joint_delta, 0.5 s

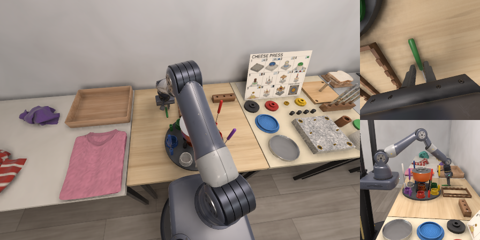R joints -16 67 61 -3 43 14, 648 163 27, 17 1 -98, -7 100 0, 24. Torso joints 549. Base. Head -7 54. Camera 14 146 764, 58 -7 -81, -12 -99 0

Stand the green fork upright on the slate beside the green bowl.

R501515492500492499500 B500500500
